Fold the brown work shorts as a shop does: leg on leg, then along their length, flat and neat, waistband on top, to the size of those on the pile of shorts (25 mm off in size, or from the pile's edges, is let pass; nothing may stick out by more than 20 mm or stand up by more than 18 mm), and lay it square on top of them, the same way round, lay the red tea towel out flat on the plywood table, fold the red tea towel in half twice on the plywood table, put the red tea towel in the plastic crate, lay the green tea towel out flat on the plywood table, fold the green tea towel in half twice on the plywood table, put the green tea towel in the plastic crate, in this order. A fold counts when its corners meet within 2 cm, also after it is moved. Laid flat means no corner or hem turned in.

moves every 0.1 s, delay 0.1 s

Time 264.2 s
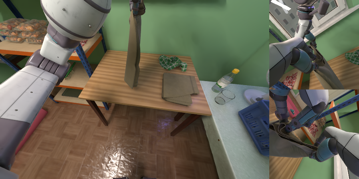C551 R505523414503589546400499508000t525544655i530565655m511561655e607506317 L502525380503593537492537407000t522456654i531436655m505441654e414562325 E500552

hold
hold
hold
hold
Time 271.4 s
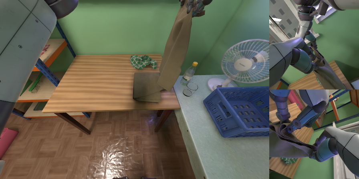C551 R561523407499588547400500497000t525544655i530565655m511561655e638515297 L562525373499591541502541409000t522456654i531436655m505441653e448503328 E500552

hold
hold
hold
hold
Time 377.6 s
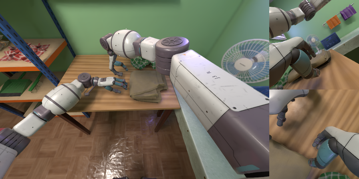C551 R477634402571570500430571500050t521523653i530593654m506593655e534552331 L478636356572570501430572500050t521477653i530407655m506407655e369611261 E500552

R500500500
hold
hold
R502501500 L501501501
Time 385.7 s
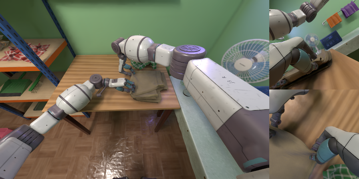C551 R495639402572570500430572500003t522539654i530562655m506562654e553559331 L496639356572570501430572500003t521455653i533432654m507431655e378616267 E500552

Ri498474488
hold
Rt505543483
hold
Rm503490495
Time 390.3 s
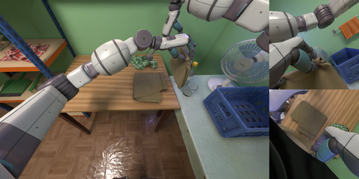C551 R570571405572569500431572499002t522539654i531562655m506561654e610524319 L571571359572569500431572500003t521455653i533432654m507431655e415586317 E500552

hold
hold
hold
hold
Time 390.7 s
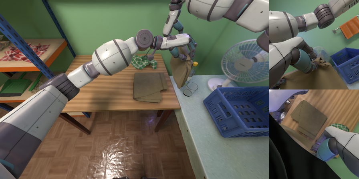C551 R571571405572569500431572499002t522539654i531562655m506561654e611524319 L571571359572569500431572500003t521455653i533432654m507431655e416586317 E500552

hold
hold
hold
hold
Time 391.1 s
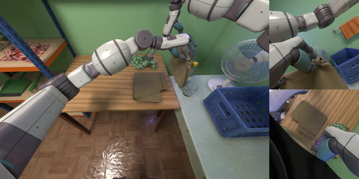C551 R571571405572569500431572499002t522539654i531562655m506561654e611524319 L571571359572569500431572500003t521455653i533432654m507431655e416586317 E500552

hold
hold
hold
hold
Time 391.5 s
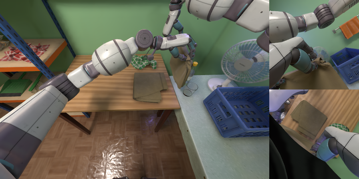C551 R571571405572569500431572499002t522539654i531562655m506561654e611524319 L571571359572569500431572500003t521455653i533432654m507431655e416586317 E500552

hold
hold
hold
hold
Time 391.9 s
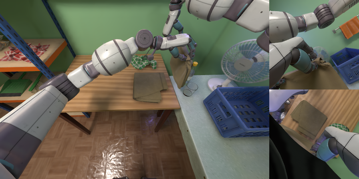C551 R571571405572569500431572499002t522539654i531562655m506561654e611524319 L571571359572569500431572500003t521455653i533432654m507431655e416586317 E500552

hold
hold
hold
hold
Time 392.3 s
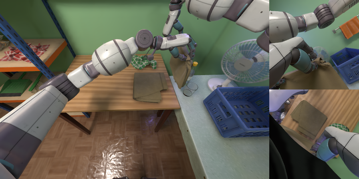C551 R571571405572569500431572499002t522539654i531562655m506561654e611524319 L571571359572569500431572500003t521455653i533432654m507431655e416586317 E500552

hold
hold
hold
hold
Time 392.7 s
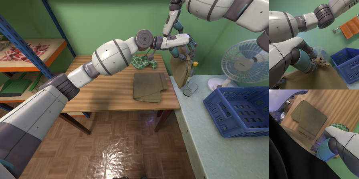C551 R571571405572569500431572499002t522539654i531562655m506561654e611524319 L571571359572569500431572500003t521455653i533432654m507431655e416586317 E500552

hold
R499504500e499498501 L500504499
R499508500 L500508499
R498513500 L499513499
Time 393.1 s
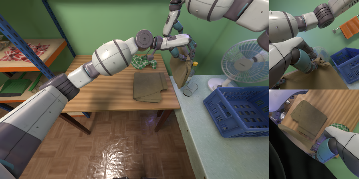C551 R571572405572569500431572499002t522539654i531562655m506561654e611523319 L571572359572569500431572500003t521455653i533432654m507431655e416585317 E500552

R497515501 L497515499500499500500
R496518500 L496517499e495508494
R495517500501499500500 L495517499e495508494
R495515499 L495515499e496508494
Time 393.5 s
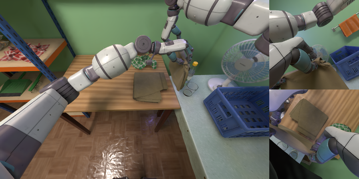C551 R569578405572569500431572499002t522539654i531562655m506561654e611526319 L570578359572569501431572499003t521455653i533432654m507431655e415589315 E500552

R495515499 L494516498
R493514500 L493515499
R490514500 L491514499
R488513500 L489513499
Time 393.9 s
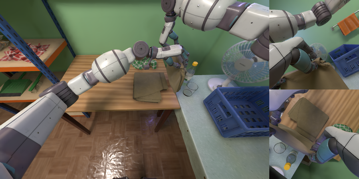C551 R567584405572569501431572500002t522539654i531562655m506561654e610529319 L568584359572569501431572499003t521455653i533432654m507431655e413593312 E500552

R486512500 L487512499
R485509500 L485509499
R485507500 L485507499
R485506499 L484507499
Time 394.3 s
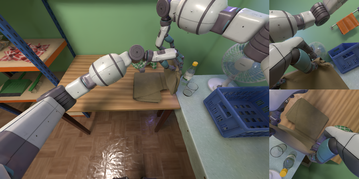C551 R562589405572569501431572499002t522539654i531562655m506561654e608532321 L562589359572569501431572499003t521455653i533432654m507431655e410597309 E500552

R484506499e491500505 L484507499e487502492
R484507500e490500505 L484507499
R484508500e491502504 L485508498
R486511499e492505504 L486511498
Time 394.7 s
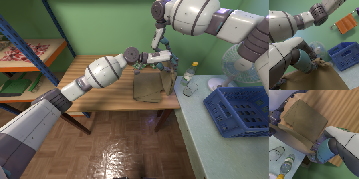C551 R555592405572569501431572500002t522539654i531562655m506561654e604532323 L556592358572569501431572499003t521455653i533432654m507431655e405598305 E500552

R487510500 L487510499
R487511500 L487511499
R486510500 L486511499
R485508500 L485508499
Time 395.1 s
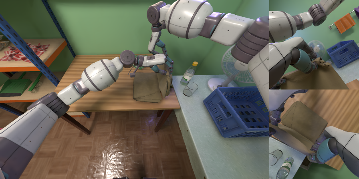C551 R550596404572569501431572499002t522539654i531562655m506561654e601534324 L550596358572569501431572499003t521455653i533432654m507431655e401601302 E500552

R484506500 L485507499
R484506500 L485507499
R485507500 L484508499
R485508500 L484508499
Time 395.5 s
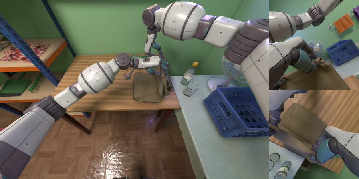C551 R544599404572569501431572500002t522539654i531562655m506561654e597536326 L544599358572569501431572499003t521455653i533432654m507431655e398604298 E500552

R485508500 L485508499e489501492
R485508500 L486508499
R486508500 L486510499
R487509500 L487510499
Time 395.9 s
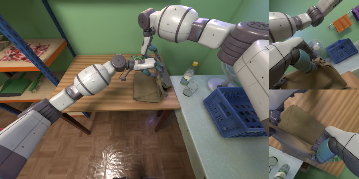C551 R538603404572569501431572500002t522539654i531562655m506561654e593538327 L538603358572569501431572499003t521455653i533432654m507431655e394605294 E500552

R489508500 L489509499
R491507500e493500502 L491506499
R494505500 L494505499
hold
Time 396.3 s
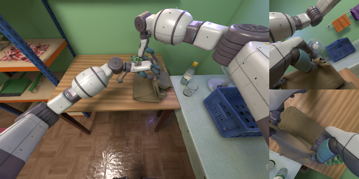C551 R533606404572569501431572499002t522539654i531562655m506561654e589540328 L534606357572569501431572499003t521455653i533432654m507431655e391607291 E500552

R499501500 L499502499
hold
hold
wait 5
R497502500 L497502500
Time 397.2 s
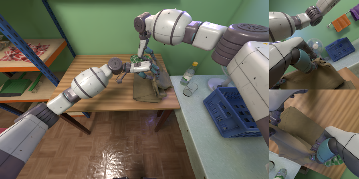C551 R533607404572569501431572500002t522539654i531562655m506561654e589540328 L533607357572569501431572499003t521455653i533432654m507431655e391607290 E500552

R494505500 L493505500
R489508500 L488508500
R487510500 L486510499
R486511499 L485512499
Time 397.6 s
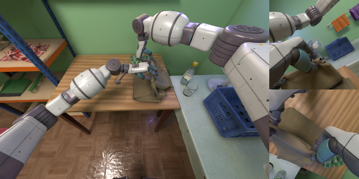C551 R530609404572569501431572499002t522539654i531562655m506561654e587541329 L530609357572569501431572499003t521455653i533432654m507431655e390608288 E500552

R486512499500500500500 L486513499500501501500
R486512500 L486513500e492501493
R487513500 L486513500e492501493
R487514499 L486514500e493503491
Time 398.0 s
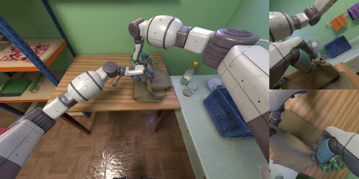C551 R524614403572569501431572500002t522539654i531562655m506561654e582544330 L524614357572570500430572500003t521455653i533432654m507431655e387610285 E500552

R487513499 L488513499
R488513499 L488514499
R488514500 L488515499
R488516500 L488515499
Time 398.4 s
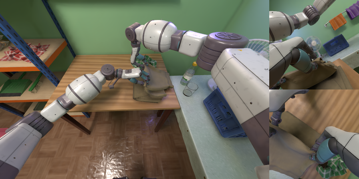C551 R519620403572569501431572500002t522539654i531562655m506561654e578547331 L519620357572570500430572500003t521455653i533432654m507431655e385611281 E500552

R489516500 L489515500
R489515500e490505501 L489515499
R489515500500500501500 L489515499
R489515499 L489515499
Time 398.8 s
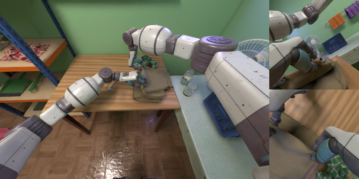C551 R514626403572569501431572500002t522539654i531562655m506561654e573550331 L515626357572570500430572500003t521455653i533432654m507431655e384614277 E500552

R490516499 L489516499e496502493
R490515500 L490515499
R492513500 L491513500
R494510500 L494511499
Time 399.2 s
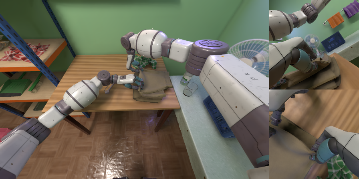C551 R510632402572570500430572500002t522539654i531562655m506561654e569554331 L511632357572570500430572500003t521455653i533432654m507431655e383615274 E500552

R496507500 L496507499
R497504500500500500500 L498503500
L499501500
hold
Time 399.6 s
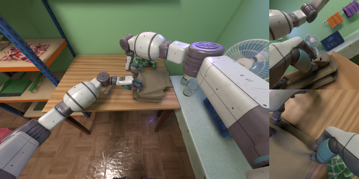C551 R509635402572570500430572500002t522539654i531562655m506561654e566556331 L509635357572570500430572500003t521455653i533432654m507431655e383616273 E500552

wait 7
R499500500 L499500500
R497501500 L498501500
R495502499 L497502499
R494502499 L496502499
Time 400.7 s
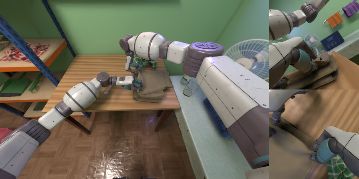C551 R508635402572570500430572500002t522539654i531562655m506561654e566556331 L509635357572570500430572500003t521455653i533432654m507431655e383616273 E500552

R494502500 L495502499
R494501500 L495501500
R494502500 L495502500
R494501500 L495501500
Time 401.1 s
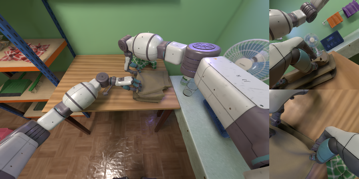C551 R506636402572570500430572500002t522539654i531562655m506561654e564556331 L507636356572570500430572500003t521455653i533432654m507431655e382616272 E500552

R494502500 L494502499
R494501500 L494501499
L495501499
R497500500 L497501500
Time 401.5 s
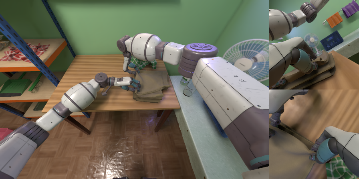C551 R504637402572570500430572500002t522539654i531562655m506561654e562557331 L505637356572570500430572500003t521455653i533432654m507431655e381616271 E500552

hold
L499500500
hold
hold
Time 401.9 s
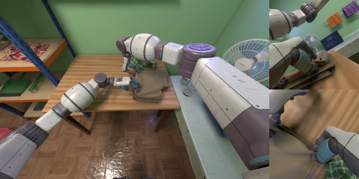C551 R503637402572570500430572500002t522539654i531562655m506561654e561557331 L505637356572570500430572500003t521455653i533432654m507431655e381616271 E500552

hold
R498500500t504541483i498477489m501490495 Lt505466485i496520491m500513494
R497500500t502526491i499492496m500502498 L499500500t503481492i497508496m500502497
R497499500t500501497i500514500m499514500 L498500499t502505499i499489500m499487499
R498498500t499486499i500524501m499528502 L498499500t502519501i502480501m500481500
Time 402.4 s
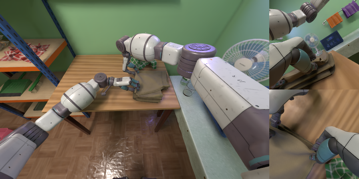C551 R502637402572570500430572500003t522540654i530563655m507563654e561557331 L504637356572570500430572500004t519455653i528432654m506431655e381616271 E500552

Rt499481500i499523500m500524501 L499498500t501522501i501478500m500481500
R499498500i499518499m500516500 L500497500t500517500
R500498500t500495500i500507499m500505499 L500498500t500508500i500495500m500496500
R500497500m500501500 L500498500t500506500
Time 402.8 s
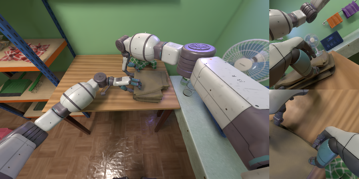C551 R502636402572570500430572500044t521525653i529589655m506591655e560557332 L504636356572570500430572500042t521472653i530409654m506410654e380616271 E500552

Rt500501500m500499500 L500498500t500504501e497497501
R499498500i500499500 L499498500i500501500e497497500
R498498500 L499498500t500500501e498498500
R497498500 L498498500t500498500e498499499
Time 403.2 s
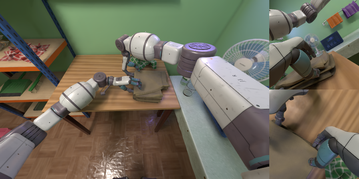C551 R502635402572570500430572500046t521525653i530591655m506591655e560556332 L504635356572570500430572500049t521478653i530409655m506409654e380615271 E500552

R496499499 L496499500t500497500e497499498
R495499499 L494500500e497499497
R493499500 L493500500e496499497
R491500500e490497501 L491499499e495498496
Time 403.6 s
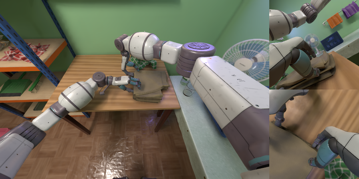C551 R500635402572570500430572500045t521525653i530591655m506591655e559556332 L502635356572570500430572500046t521475653i530409655m506409654e379615270 E500552

R488500499 L488499499e493497495
R486498500 L485498500e492496494
R483499499 L483499500e491497494
R483498499 L484498500e492497494
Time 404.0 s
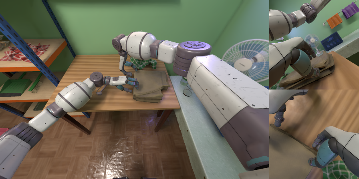C551 R496634402572570500430572500045t521525653i530590655m506591655e555555332 L498634356572570500430572500046t521475653i530409655m506409654e376614269 E500552

R489498499 L489499500e494497496
R496499500 L496499500e497498498
L500500500500500500500e499500500
hold
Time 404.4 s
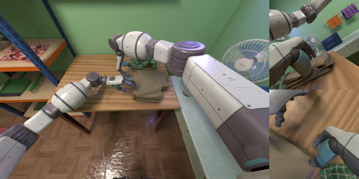C551 R491634402572570500430572500045t521525653i530590655m506591655e551555332 L493634356572570500430572500046t521475653i530409655m506409654e374613267 E500552

hold
hold
R492494500 L492495499
R484487500 L484489499
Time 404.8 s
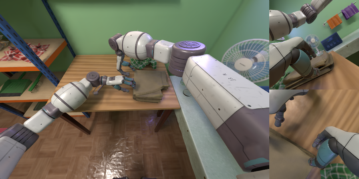C551 R491634402572570500430572500045t521525653i530590655m506591655e551555332 L493634356572570500430572500046t521475653i530409655m506409654e374613267 E500552

R478478500 L475484499
R479475500 L473482499e483486493
R489473501502499503500 L478483500499498502500
R502473501503499507500 L486483501497496504500
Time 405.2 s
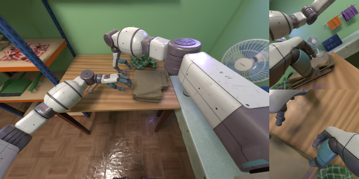C551 R484626402572570500430572500045t521525653i530590655m506591655e545552332 L485628355572570501430572500045t521475653i530409655m506409654e369609265 E500552

R516474501503499510500e545487502 L493486501496494506500
R525473502503498512500 L495485501495493508500
R532472504504498512500 L495487501495493508500
R536474504504498512500 L495487502495493508500
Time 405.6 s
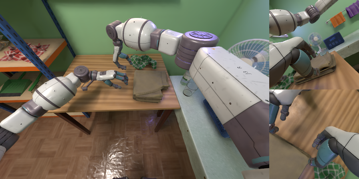C551 R487616402563578505422563501045t521525653i530590655m506591655e559547333 L480622356566575502425566491045t521475653i530409655m506409654e362601264 E500552

R539476504504499512500 L496490501495493508500
R541480504503499513500e559498487 L497489501496493508500
R542485503503499512500 L499491500496493507500
R541490503504498512500 L500493500496493507500
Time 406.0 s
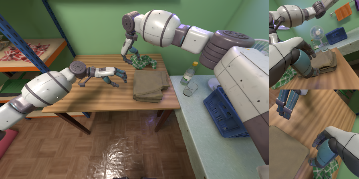C551 R502606404548587512413548502045t521525653i530590655m506591655e583545330 L478618356557582502420556479045t521475653i530409655m506409654e356592265 E500552

R538496502504498511500 L501495500496492507500
R537498502505499510500 L500495500498491507500e489477503
R536499502506499509500 L501495499499490507500
R536500501506499509500e541509477 L501496499499490506500
